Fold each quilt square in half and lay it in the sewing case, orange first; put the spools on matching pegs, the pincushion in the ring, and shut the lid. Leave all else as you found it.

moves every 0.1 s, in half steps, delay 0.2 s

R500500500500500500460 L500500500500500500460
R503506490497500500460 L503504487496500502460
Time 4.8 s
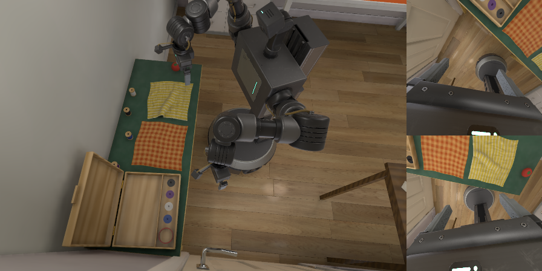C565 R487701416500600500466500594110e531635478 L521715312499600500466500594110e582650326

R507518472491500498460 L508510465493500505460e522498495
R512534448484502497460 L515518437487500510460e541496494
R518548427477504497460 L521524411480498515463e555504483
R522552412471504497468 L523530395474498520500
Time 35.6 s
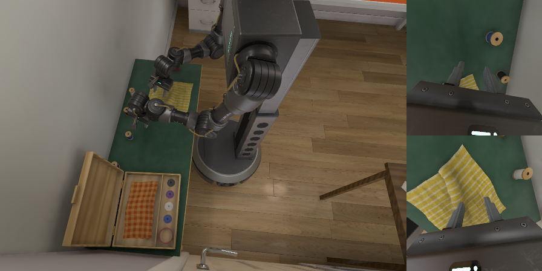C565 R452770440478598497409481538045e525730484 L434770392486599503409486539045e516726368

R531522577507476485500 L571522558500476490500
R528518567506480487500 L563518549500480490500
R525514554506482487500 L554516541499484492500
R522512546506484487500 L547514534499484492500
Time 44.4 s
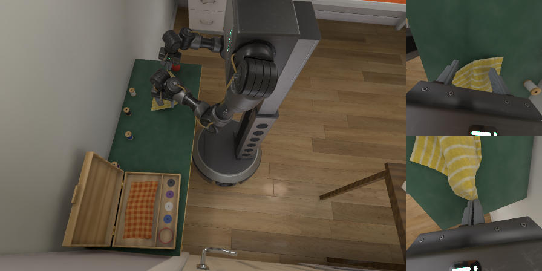C565 R462763476482598508403481516002e542731486 L460773423500600500403500524070e522727376

R483500473500492500500 L498500470500492500500 B499500478
R480500471499492502500 L496500471500492500500 B498500478
R480500468499492502500 L497500469500492500500 B498500478
R482498468500490500500 L498500467500490500500 B498500479
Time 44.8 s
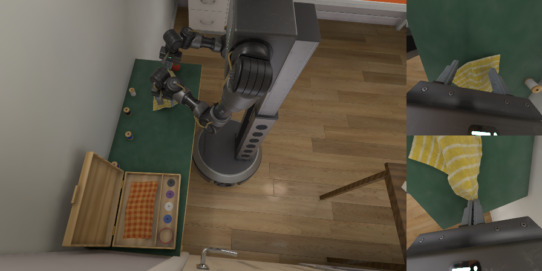C565 R462763477482598508403481517002e543731487 L460773424500600500403500525070e521728376

R482498468500490500500 L498500467500490500500 B498500481
R483500470500492500500 L497500469500492500500 B499500484
R484500472500492500500 L498500470500492500500 B499500486
R485500475500494500500 L499500473498494499500 B499500489
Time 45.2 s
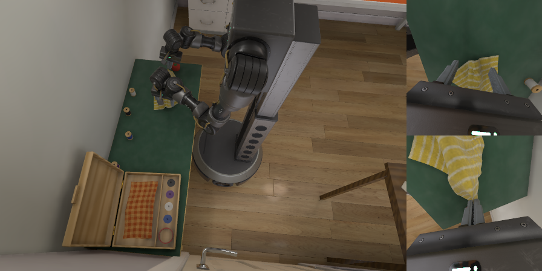C565 R462763477481598508403480517002e543731487 L460773424500600501403500525070e520729375

R488500477500494500500 L501500477498494499500 B499500492
R491500482500496500500 L501500483500496500500 B500500495
R493500487500496500500 L500500487500496500500
R493498489498496499500 L499500489500496500500
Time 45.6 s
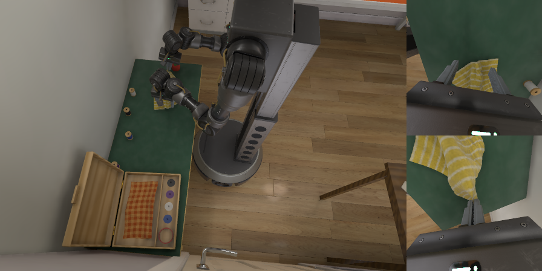C565 R461763475481598508403480515002e542730487 L460773422500600500403500524070e520729374

R496500492 L499500492
R499500494
R500500497 L500500497
L501500498
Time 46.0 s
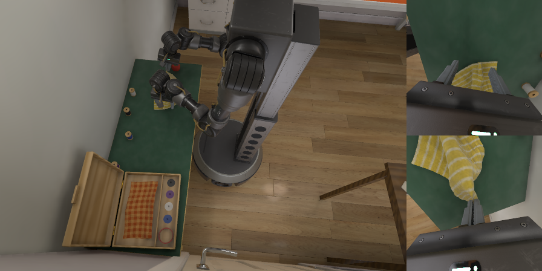C565 R460763473482598507403481514002e541730486 L460773420500600500402500522070e520730373

R500500500
hold
hold
R500500500 L499502504500494500486
L497504510500486500500
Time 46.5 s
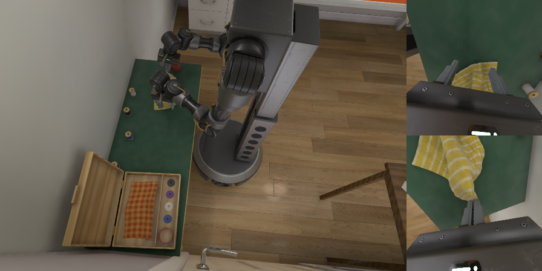C565 R460763473482598507403481514002e541730486 L460773420500600500402500522070e521730373

L495506516500476500500
L492506519500468500500
L491506524500464500500
L491508524500462500500
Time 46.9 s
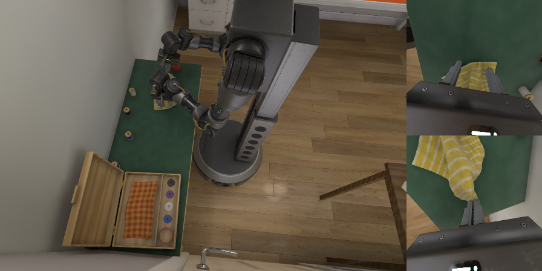C565 R460763473482598507403481514002e541730486 L459774422500600500401500510056e519730373

L492510522500464500500
L493510518500466500500
L496512515500472500500
L497516510500480500500
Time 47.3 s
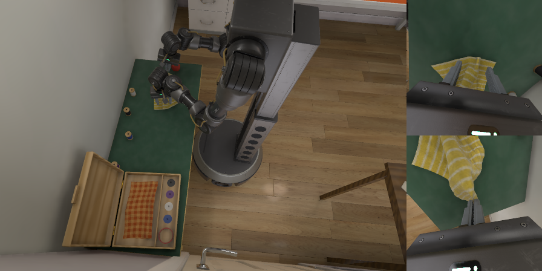C565 R460763473482598507403481514002e541730486 L458776426501600500401501485056e516729376

L496532507
L498548506
L500548503
L502538501
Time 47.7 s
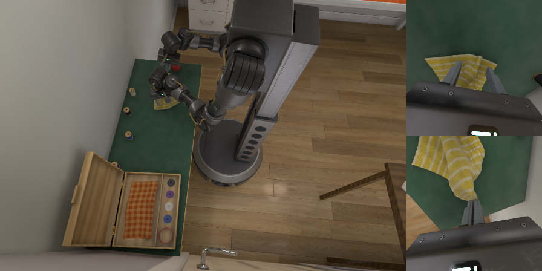C565 R460763473482598507403481514002e541730486 L457781428501600500404501473056e515728379

L500530500
L500526500
hold
L503508500500500500520
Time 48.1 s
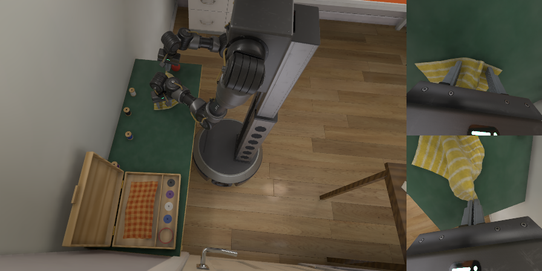C565 R460763473482598507403481514002e541730486 L457789429501600500404501473056e517728381

L500506500500502500500
L500506500500502500539
L497506497500504500500
L504508498500504497525
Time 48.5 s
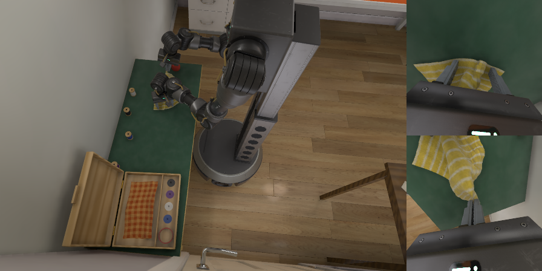C565 R460763473481598507403481514002e541730486 L457789429500600500403500474078e517728381

L507506498498504499500
L500508497500504500500
hold
L500506497500504500500
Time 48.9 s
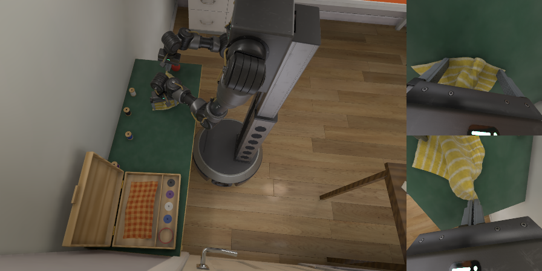C565 R461763473481598507403481514002e541730486 L457789429500600500403500476110e517728381

L500506497498506499500
L500504497
L501492498500502500500
L501476498500496500490
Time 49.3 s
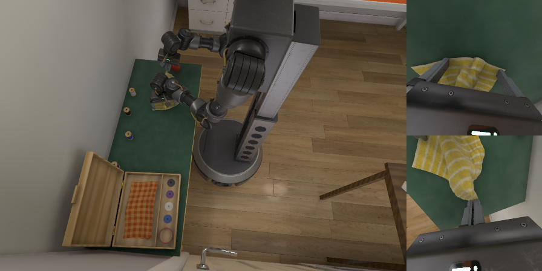C565 R460763473482598507403481514002e541730486 L457789429500600500402500478110e517728381

L505456497500492500490
L511446496500492500460
L525446492500496500460
L536452488500498500460
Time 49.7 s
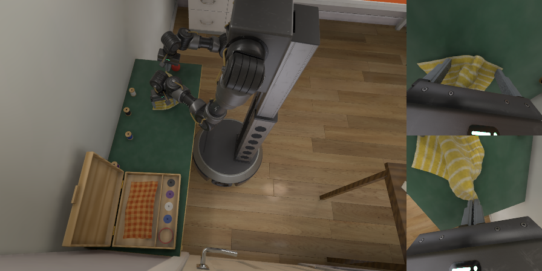C565 R460763473482598507403481514002e541730486 L457783429500600500403500475100e517728379

L536464488500500500460
L526476490500500497465
L513488493
hold
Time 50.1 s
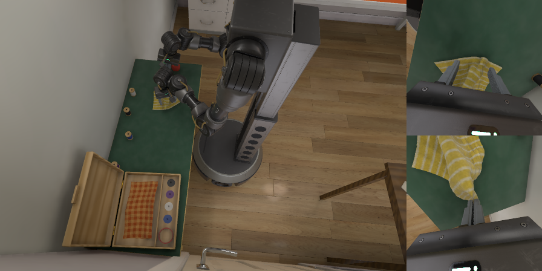C565 R460763473482598507403481514002e541730486 L464775426499600500404500473059e518729373

L502500501500500500500
hold
hold
L506510502500492500493
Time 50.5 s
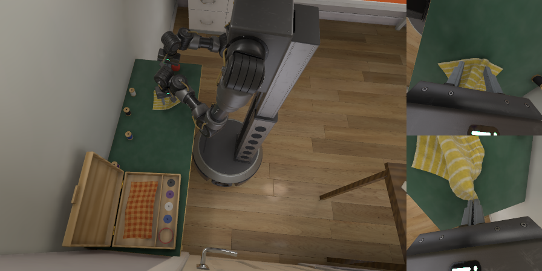C565 R460763473482598507403481514002e541730486 L465774426501600500404501473045e518729372

L512520504500484500500
L518528510500476500500
L520532511500476500500
L512536510499482502500
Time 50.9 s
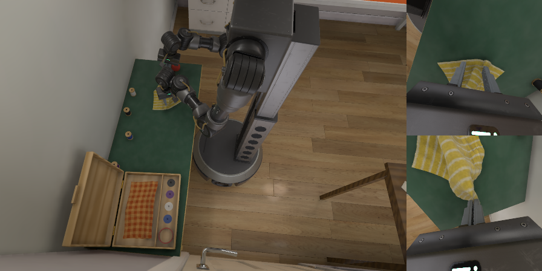C565 R460763473482598507403481514002e541730486 L466776427500600500406501467038e519730372

L502536507499490502500
L494538508500496500500
L489538507
L491536505
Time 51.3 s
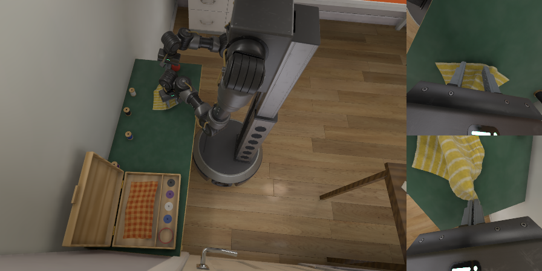C565 R460763473482598507403481514002e541730486 L468783429500600500410500456038e521730373

L493528502
L497516500
L498508499502500501490
L498508499500502500490
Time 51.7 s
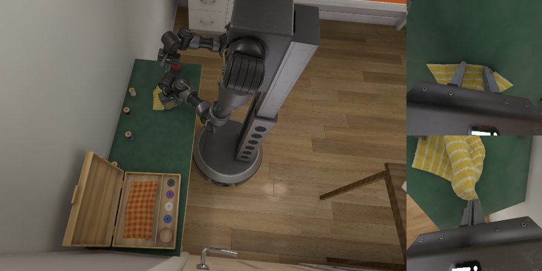C565 R460763473482598507403481514002e541730486 L467789429500600500410500456038e522729378

L497508500500502500490
L497508500500504500500
L500508500500504500490
L500508500500504500490
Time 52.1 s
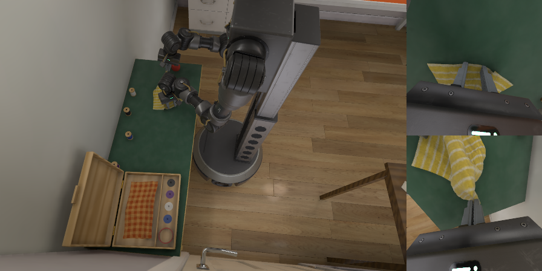C565 R460763473481598507403481514002e541730486 L466789429500600500410500457029e522729378

L498508499500504500490
L500508497500502500490
L500508497500502500490
L501508498498500499494
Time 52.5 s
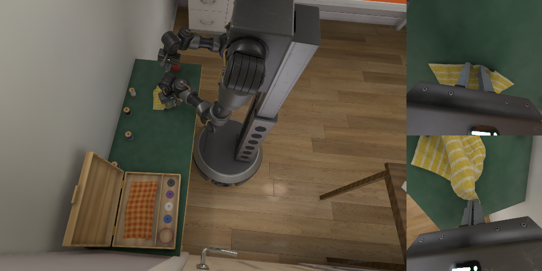C565 R460763473481598507403481514002e541730486 L466789430500600500409500459014e522729378

L501508498498500499494
hold
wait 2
R500502503499498502500 L498492496500506503500
R502502504497494503500 L495476493499514504500
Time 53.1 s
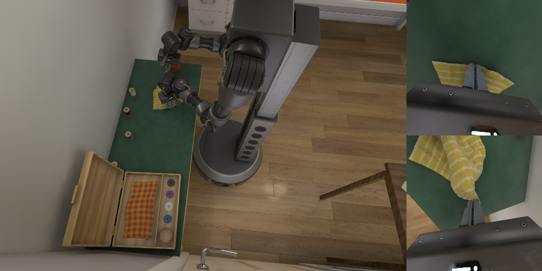C565 R460763473481598507403481514002e541730486 L466789430500600500409500459003e522729378

R503502505496490505500 L491454492499524507495
R503500503496488505500 L491440492500530510500
R506498502496488505500 L490434490498532512500
R504494501495488506500 L489434488498532512500e484498466
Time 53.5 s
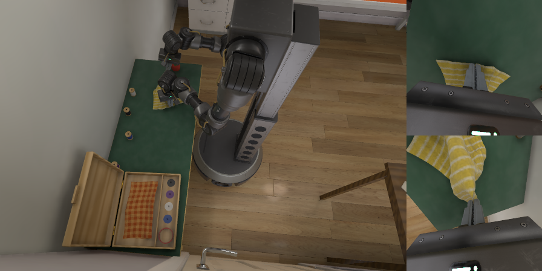C565 R461763474479598504403479510002e543730486 L465783428496600500405496470002e521730374

R504490501493488505500 L487436487498530509500
R503486500495490506500 L487434487500530510500
R501476498497496513500 L484432482500524513500
R500464497498502522500 L481426479501518514500
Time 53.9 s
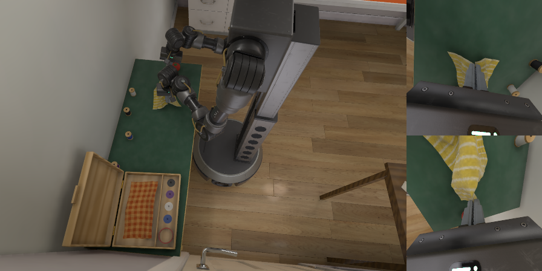C565 R462762474476597498403476502002e546730482 L463770426489599501401489491002e517729367

R499448494497508529500 L479418472500514516500
R498436493498510532500 L478416469502512517500
R496440492498508527500 L480432474501508514500
R499456492498506519500 L485454480501506508500
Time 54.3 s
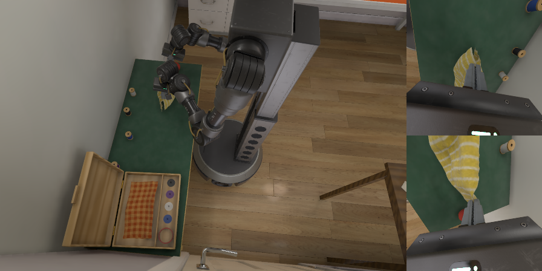C565 R461754473461592498408461505002e551731483 L459754422478598503402478504002e513728361

R498476493 L490476490
hold
hold
hold
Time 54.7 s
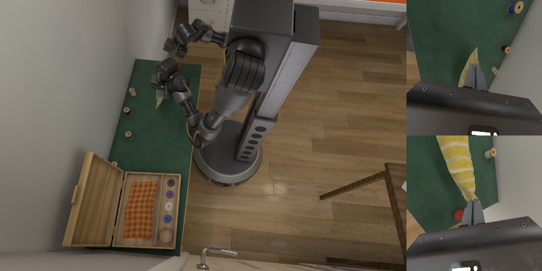C565 R461746472451587499413451509002e553731491 L456746418473596505404473507002e509727357

hold
hold
hold
hold
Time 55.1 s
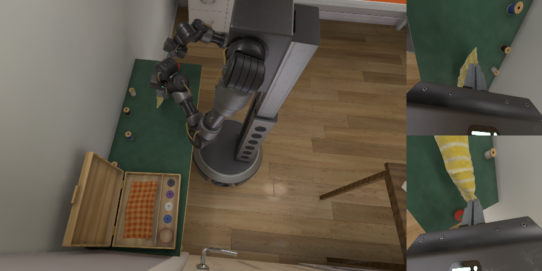C565 R461746472451587499413451509002e553731491 L456746418473596505404473507002e509727358

hold
hold
hold
hold
